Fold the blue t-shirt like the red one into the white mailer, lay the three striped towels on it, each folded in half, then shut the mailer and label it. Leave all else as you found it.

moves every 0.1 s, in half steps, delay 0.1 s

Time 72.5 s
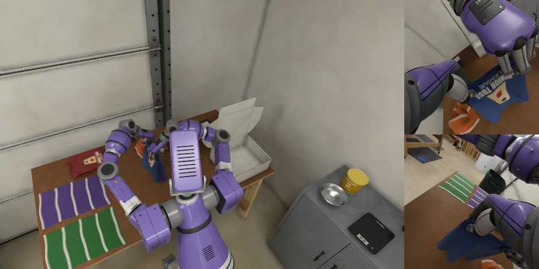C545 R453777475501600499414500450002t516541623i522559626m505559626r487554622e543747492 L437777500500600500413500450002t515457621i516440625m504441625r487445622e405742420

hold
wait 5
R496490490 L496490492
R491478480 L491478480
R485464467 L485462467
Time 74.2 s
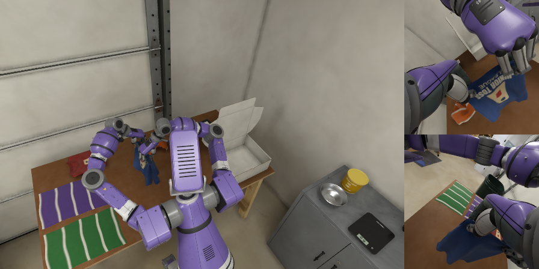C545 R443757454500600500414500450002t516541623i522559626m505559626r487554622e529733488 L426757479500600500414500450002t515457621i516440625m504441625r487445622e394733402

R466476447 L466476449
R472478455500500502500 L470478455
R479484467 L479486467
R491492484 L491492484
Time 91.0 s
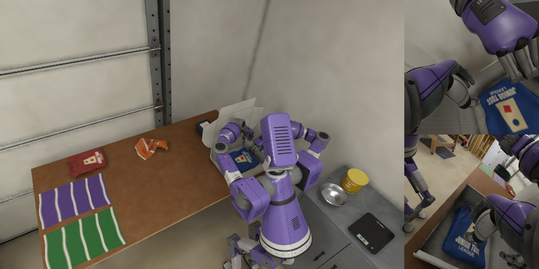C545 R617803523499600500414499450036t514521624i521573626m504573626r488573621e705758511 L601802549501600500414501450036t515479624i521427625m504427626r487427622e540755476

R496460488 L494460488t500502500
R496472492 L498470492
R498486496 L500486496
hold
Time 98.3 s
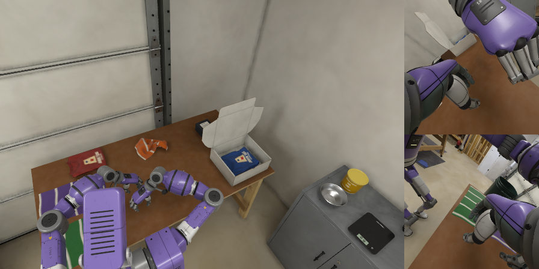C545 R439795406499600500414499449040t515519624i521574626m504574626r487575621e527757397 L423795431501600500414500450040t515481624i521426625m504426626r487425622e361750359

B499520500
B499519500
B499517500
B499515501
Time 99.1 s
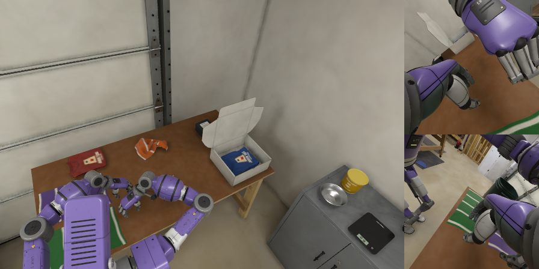C545 R428795399499600500414499449040t515519624i521574626m504574626r487575621e516757389 L412795424501600500414501450040t515481624i521426625m504426626r487425622e350750352

B499507500
B499505500
B500504500
hold
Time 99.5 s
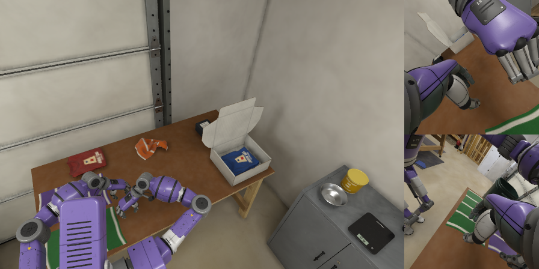C545 R426795397499600500414499449040t515519624i521574626m504574626r487575621e514757388 L410795422501600500414500449040t515481624i521426625m504426626r487425622e348750350

hold
hold
hold
hold
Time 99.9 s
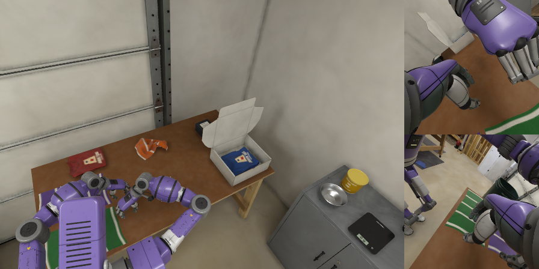C545 R426795397499600500414499449040t515519624i521574626m504574626r487575621e513757388 L410795422501600500414500449040t515481624i521426625m504426626r487425622e348750350

hold
R486508491m500501500 L484508493m500499500
R469518481t500499500i500501500r500501500 L467518485t500501500i500499500r500499500
R447528470 L445528476m500499500
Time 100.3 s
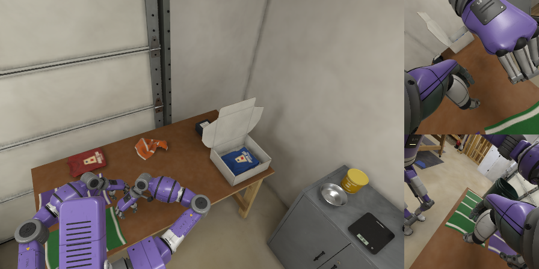C545 R423796395499600500414499449040t515519624i521574626m504575626r487575621e512757389 L407796421501600500414500449040t515481624i521426625m504425626r487425622e345751349

R434536461t500498500i500502500m500502500r500502500 L429536469t500502500i500498500m500499500
R432540457t500499500 L423538467m500499500e436520457
R432538457t500498500i500502500r500502500 L423540467t500502500m500498500r500499500e442518458
R430538457 L425538467
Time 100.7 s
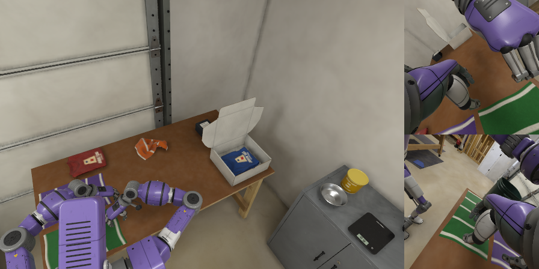C545 R409804387500600499414500449044t515518624i521576626m504576626r487577621e501761396 L391804414501600500414501449044t515483624i521424625m504424626r487424622e332756341

R430540457m500501500 L425540467i500499500m500498500r500498500
R430538457t500499500i500501500r500501500e431516527 L423540467t500501500
R430540455t500499500i500501500m500502500r500501500 L423540467t500502500i500498500r500498500
R428540457502500500500t500499500 L423540465e460518452
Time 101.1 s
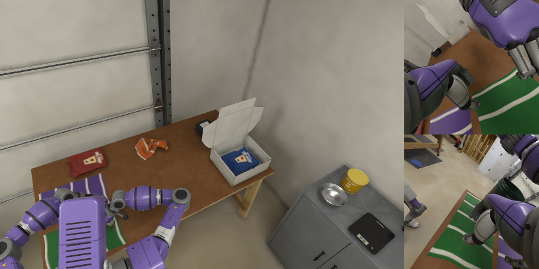C545 R394812378500600499414500449046t515516624i521577626m504578626r487578621e487765402 L376812407501600500414501449046t515484624i521423625m504422626r487422622e322762331

R430540457t500498500i500502500r500502500 L425538467i500498500m500499500r500498500
R430542457 L423542467500500502500
R434546459 L429548467
R441554466 L437556469
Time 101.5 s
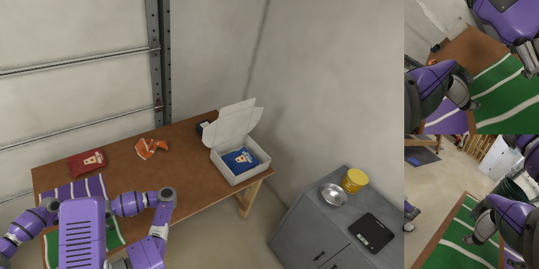C545 R380821369501600500414500449049t515515624i521579626m504579626r487580621e470771404 L360821401500600500414500449049t515485624i521421625m504421626r487420622e315766321

R451564470 L447564474
R463574476e456538490 L461574480e495532480
R473578485e470538489 L475578485e500532490
R486570493e484534489 L484572491e506530496
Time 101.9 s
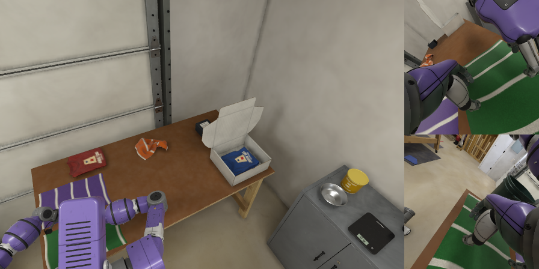C545 R371836364500600500414500449049t515515624i521579626m504579626r487580621e460779403 L352836396500600500414500449049t515485624i521421625m504421626r487420622e314773316

R496554496 L494554496
R500528500 L500528500
hold
hold
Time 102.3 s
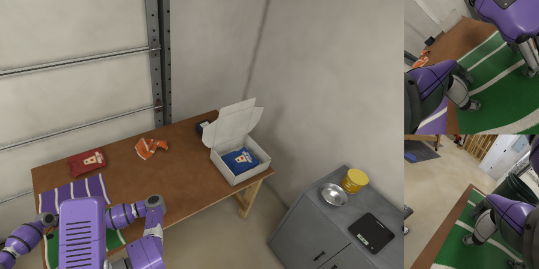C545 R371843364500600500414500449049t515514624i521579626m504579626r487580621e460782401 L351843396500600500414500449049t515485624i521421625m504421626r487420622e315776316

hold
R500502500 L500500500
R500504500 L500504500
R500506500 L500506500
R500508500 L500508500
R500508500 L500508500
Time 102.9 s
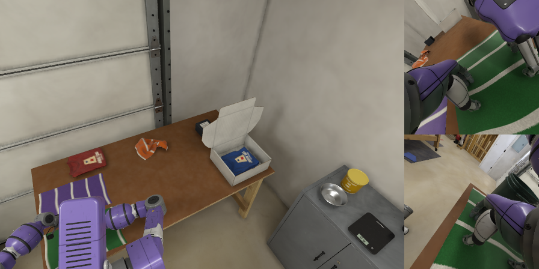C545 R371844364500600500414500449049t515514624i521579626m504579626r487580621e460783401 L351844396500600500414500449049t515485624i521421625m504421626r487420622e315777316

R500508500m500501500 L500508500
L500508500m500499500
R502508500
Lt501500500i499499500m500498500
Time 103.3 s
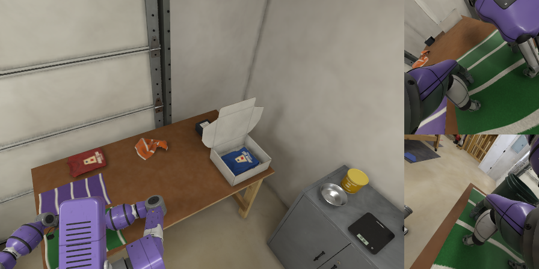C545 R371844364499600500414499449050t515514624i521579625m504579625r487580621e460783401 L351844396500600500414500449049t515485624i521421625m504421625r487420622e315777316

hold
Rm500502500
L498508500
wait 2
Rt500501500i501500500r500495500 Lt500499500r500505500
R502506502t501515498i500492499m500496499r500494500 Lt501486498i500508499m500503499r500506500
Rt502529494i500484497m500492498 Lt502472494i500515498m500507499
Rt504538489i499478496m500488498r500497500 Lt503463489i499521496m500511498
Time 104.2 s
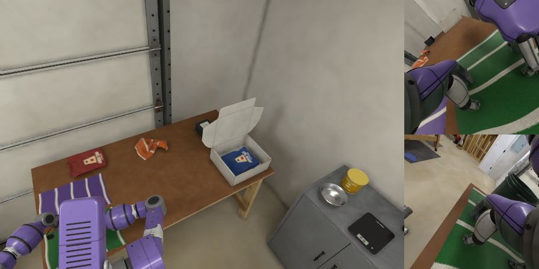C545 R371844364499600500414499449033t515526623i521573625m504576624r487575621e460783401 L351844396500600500414500450034t515474623i521426624m504424624r487425622e315777317

R500506500t504532488i499479495m501487498r500495500 Lt503468488i499521495m500512498r500504500
Rt502516494i500487497m500490499r500492500 Lt502483494m500510499r500507500
R500504500t500502501i500493499r500491500 L500504498t500499501i500506499r500509500
Rt499496503i500496500m500498501r500492500 L500506500t499506504i500503501m500502501r500508500
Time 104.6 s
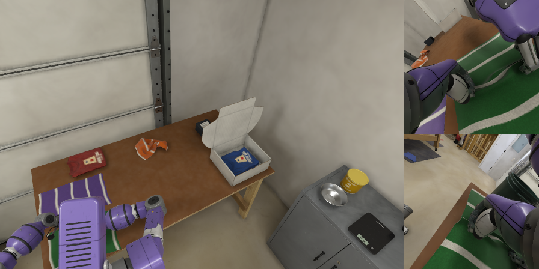C545 R371845364500600500414500449000t517547617i520561623m504563622r487567622e460783401 L351845396500600500414500449000t517451616i520439622m504436623r487432622e315778317

R500506500t499493504i500498501r500494500 Lt499509505i501502501m500501501r500507500
Rt499492504m500500502r500495500 Lt499510505i500500501m500500501
Rt499493503i501500501m500501501r500498500 L498510498t499508504i500499501m500499501
Rt499492502i501504501m500502501r500502500 Lt499509503i500495502m500497502r500498500
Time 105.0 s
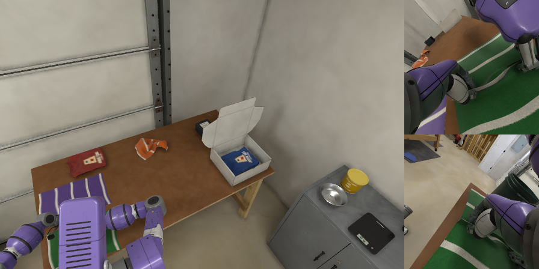C545 R371844364499600500414499449007t516539622i520559624m504562624r487560622e460783401 L351845396500600501414501449006t516461622i520441623m504438623r487439622e315778317

Rt499489502i500508501m500504501r500506500 L496508498t499511503i501493502m500496502r500495500
Rt499489502i500509501m500505501r500507500 L498508498t499512502i501492502m500495502r500494500
Rt499489502i500509502m500505502 Lt499512502i501491502
Rt500489502i500507502m500505502 Lt499511502i500492502m500495502
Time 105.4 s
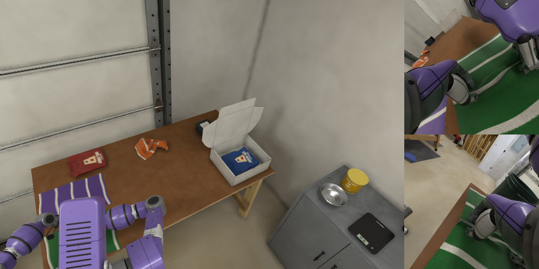C545 R371844364499600500414499449018t515532623i521565624m504566624r487567622e460783401 L351844396500600501414501449018t515469623i521437624m504435625r487433622e315777317

R502508502t500490502i501506502 L498508498t500510501i500492501m500496501
R502508502t500491502 Li500493501m500496501
R502506502t500502501i500498501m500497501r500496500 Lt500501501i500497501m500499501r500505500
Rt501513497i500494499m500496499r500494500 Lt501488498i500505499m500503499r500506500
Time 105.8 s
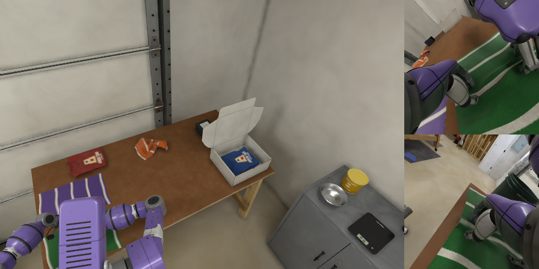C545 R371844364499600500414500449027t515526625i521567626m504568626r487567622e460783401 L351844396500600501414500449023t515472624i521434625m504433625r487433622e315777316

Rt503528490i499485495m500491497r500494500 Lt503475492i499513497m500507498
Rt504534486i499481493m500489496r500495500 L500508500t505463483i499521493m500511496
Rt504529486i499483493m500490496 Lt504471485m500510497r500502500
Ri500485494r500498500 Lt503478488i500515494m500507498r500502500
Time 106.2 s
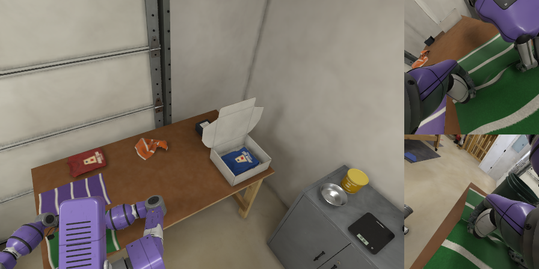C545 R371845364500600500414500449000t516544620i520558623m504557623r487560622e460783401 L351845396500600500414500449000t516454619i520442623m504441623r487439622e315778317

R500504500t503523487i500483493m500494498r500497500 Lt503478488i500516494m501506498r500503500
Rt503522489i500483494r500497500 L500506500m501507498r500503500
R500506498t502519491i499485495m500495499r500497500 Lt502481491i499515495r500503500
Rt502516492i499486495m500496499r500498500 L500508498t501484493i498513496m500505499
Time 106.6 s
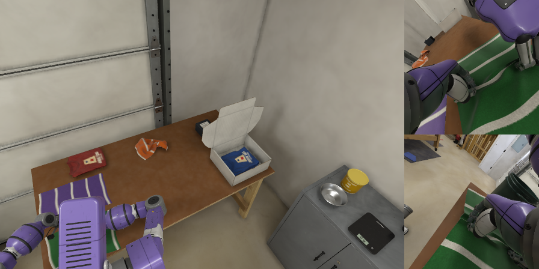C545 R371844364499600500414500449000t517545620i522558624m504556623r487557622e460783401 L351844396500600501414500449000t518454620i522442624m504443623r487443622e315778317

Rt503524487i498481493m501493498r500497500 Lt502477488i498518493m500507497r500502500
Rt503526486i498480492m501493497 Lt502475486i498519492m500508497r500502500
Rt503527485m501493497 Lt503474485i498520491m500509496r500502500
Ri501479491m500493497r500499500 L498508498t502474485i497521491r500502500
R500506502t506528485i502478491r500499500
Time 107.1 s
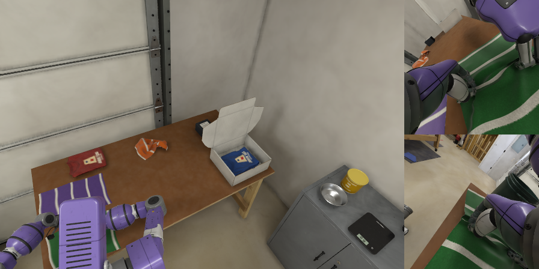C545 R371844364499600500414499449000t514545621i517559624m504555623r487554622e460783401 L351844396501600500414501449000t517453620i521441624m504447622r487445622e315778316

Lt503474485i500522491r500502500
Rt506528484m501492496r500499500
Rt504528484i494480491m501490496r500498500
Li502523490m501506498
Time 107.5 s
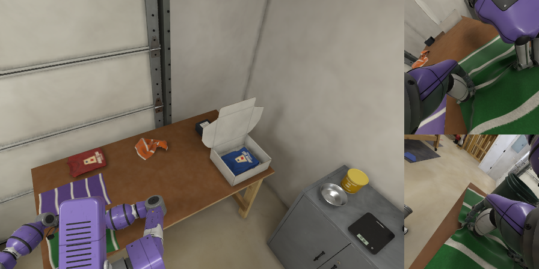C545 R371844364499600500414500449000t516546621i528553624m504556624r487554622e460783401 L351844395501600500414501450000t516452620i517441625m503447622r487447622e315778316

hold
Rt506528484i495481491m501489495r500498499
Ri496480491 Lt503474484
hold
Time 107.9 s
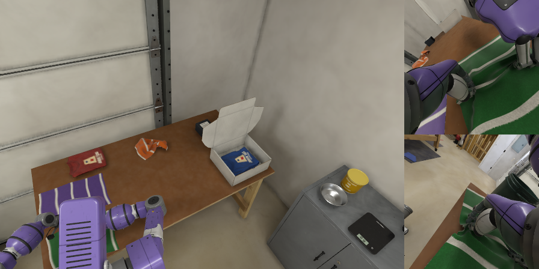C545 R371844364500600500414500449000t514548621i523555625m504556625r487553622e460783401 L351844396500600501414501449000t517452620i519441625m504448623r487447622e315778316

Rt507528483i497479490r500498500
Rm501488494
R502498500i498478490 L498500500r500501500
R502486500 L496488500
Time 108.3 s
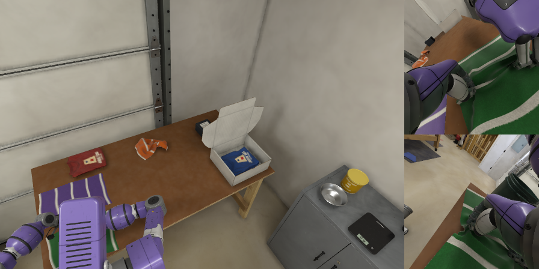C545 R371844364500600500414500449000t513547621i522555625m504556625r487552622e460783401 L351844396500600500414500449000t517452620i519441625m504448623r487447622e315777316

R502466500500502498500 L496466502
R500446498t507529483m501487494 L496446502500500502500i500524490m501506497
R498436498r501498499 L496436502
R498434498 L496434500t502474484
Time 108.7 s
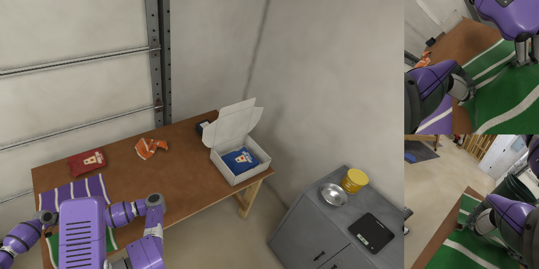C545 R371834364500600500413500450000t513547621i523555625m503556625r487551622e460779402 L350835396499600500414499450000t519451620i523441626m504450622r487448622e313773316

R498434498t507530482 L496432500m500504498e490464500
R498434498 L498432498t501473484r500501500e490462498
R496434498r500499500 L498432498i496525489m500503499e492464498
R496436498 L496436498
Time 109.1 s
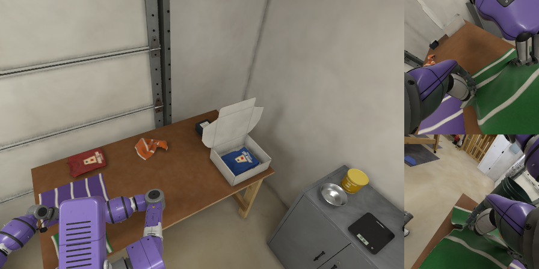C545 R370821364500600500413501450000t513547621i523555625m503556626r488551622e459772404 L350821395499600500414499449000t519451620i523440626m504452621r487449622e311766315

R496434498 L496436500i496526488m501503499r500501500
R498436498e492460506 L496436500
R496434498e492458506 L496432498t502473483
R496434496e490462504 L496432498
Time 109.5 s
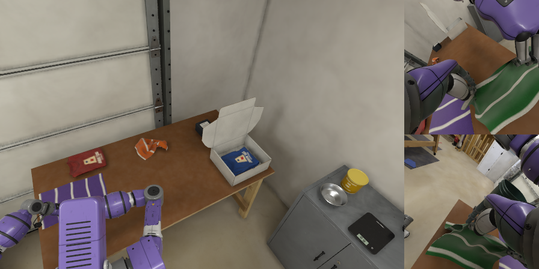C545 R370807363500600500413500450000t513547621i523555625m503556626r488551622e457764405 L349807395499600500414499449000t519451621i523441626m505452621r487449622e310760314

R494436496e488466502 L494436498t501473483
R492434496e486464501 L492436496
R490436494e482464499 L488438494
R488438492e478464497 L486438493
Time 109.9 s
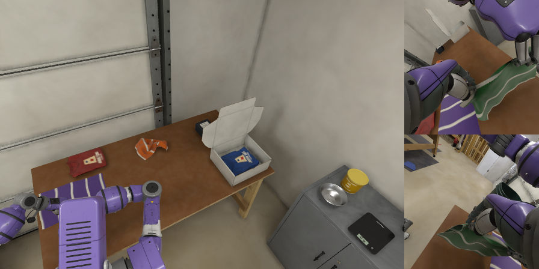C545 R368794362501600500413501450000t513547621i523555625m503556626r488551622e454757406 L347794394499600500414499449000t519451621i523441626m505452621r487449622e310754313

R488446492 L488444496
R490460494 L490460496
R494474498 L494474498
R496488498 L498488500
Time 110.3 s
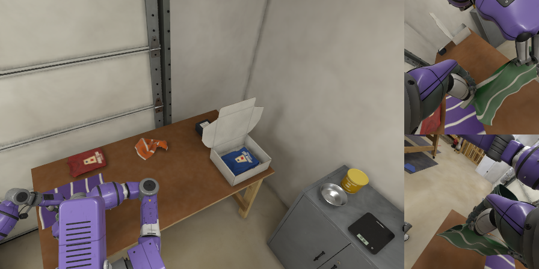C545 R366784361501600500413501450000t513547621i523555625m503556626r488551622e451752405 L345785393499600500414499449000t519451621i523441626m505452621r487449622e310750313

L500498500
R500500500
hold
hold
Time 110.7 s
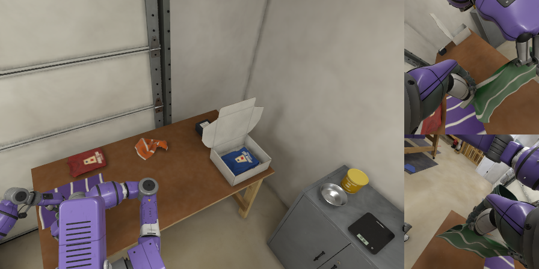C545 R366784361501600500413501450000t513547621i523555625m503556626r488551622e451751405 L345784393499600500414499449000t519451621i523441626m505452621r487449622e310750313

hold
hold
hold
hold
